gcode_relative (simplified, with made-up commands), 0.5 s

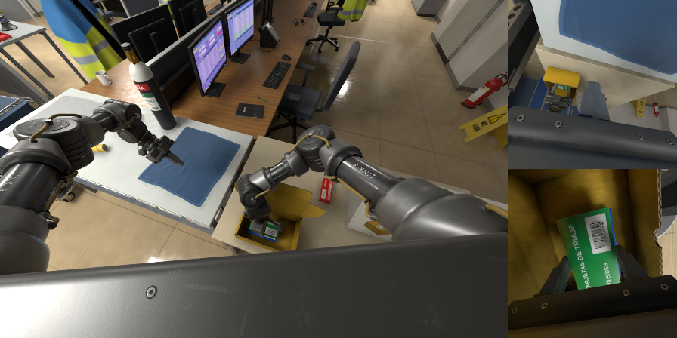R 311 -67 55, -4 -18 -98, -92 40 -3, 69. L 570 283 192, -23 -60 -77, 94 -35 0, 0. Base. Head -4 57. Camera 120 -3 812, 54 -4 -84, -8 -100 0

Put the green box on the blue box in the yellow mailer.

T1 G91 G1 X1.0 Y-0.7 Z-12.8 A-0.2 B-0.1 C0.2 S88.3
